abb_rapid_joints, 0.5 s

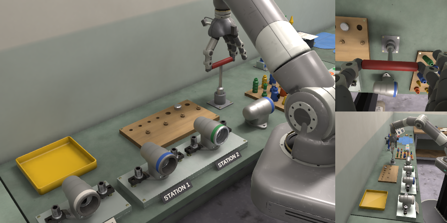R joints 27 49 -42 73 9 83 19, 469 -520 1013, 0 0 -100, -40 -92 0, 113, tips 0 -72 176, 30 95 176, 0 65 178, -30 101 174. Torso joints 777. Camera 28 748 1567, 42 -76 -50, -89 -46 -5
MoveAbsJ [27.5,49.0,-42.2,73.1,8.7,82.7,19.1], vmax, fine, tool0;
g_MoveTo 113.0;
Set_thumb [0.0,-71.6,176.1];
Set_index [30.3,94.6,176.0];
Set_middle [0.0,64.7,178.1];
Set_ring [-30.3,100.8,174.2];
Set_torso [776.9];

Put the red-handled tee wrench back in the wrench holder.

MoveAbsJ [27.7,51.0,-41.2,74.8,11.5,78.4,19.8], vmax, fine, tool0;
g_MoveTo 97.8;
Set_thumb [0.0,-40.3,176.3];
Set_index [30.3,94.5,176.1];
Set_middle [0.0,18.8,172.2];
Set_ring [-30.3,100.5,174.3];
